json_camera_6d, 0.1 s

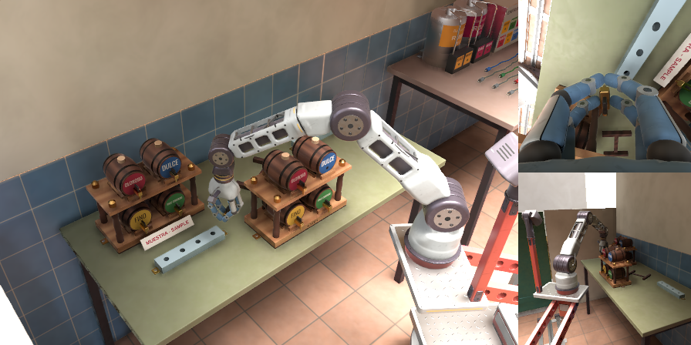R -108 132 1696, -1 78 63, -92 -26 30, 0, tips 19 -6 146, 18 7 146, -18 14 146, -18 -14 146. Base. Camera 1329, 0 -78 -63
{"arm": {"position": [-0.108, 0.132, 1.696], "rotation": [-0.396, 0.575, -0.716, -0.918, -0.256, 0.303], "gripper": 0.000, "thumb": [0.019, -0.006, 0.146], "index": [0.018, 0.007, 0.146], "middle": [-0.018, 0.014, 0.146], "ring": [-0.018, -0.014, 0.146]}, "base": [0.000, 0.000, 0.000]}

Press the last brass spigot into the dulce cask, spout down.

{"arm": {"position": [-0.078, 0.106, 1.650], "rotation": [-0.282, 0.601, -0.748, -0.960, -0.174, 0.221], "gripper": 0.000, "thumb": [0.019, -0.005, 0.145], "index": [0.018, 0.005, 0.145], "middle": [-0.018, 0.010, 0.145], "ring": [-0.018, -0.010, 0.145]}, "base": [0.000, 0.000, 0.000]}
